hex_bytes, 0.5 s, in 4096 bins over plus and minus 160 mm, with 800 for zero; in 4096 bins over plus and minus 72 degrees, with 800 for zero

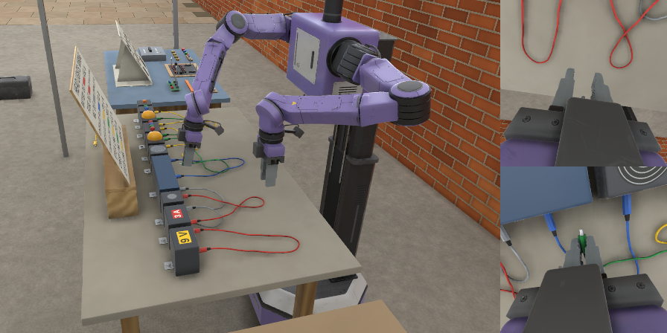R -179 704 1327, -17 98 -4, -27 0 96, 11. L 81 622 1086, 0 100 0, -30 0 95, 30. Base. Camera 1569, 2 47 88, 100 -5 0

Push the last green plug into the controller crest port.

8577EE8AD7FC7FA7F1FFF800800800800800800AEA800800800
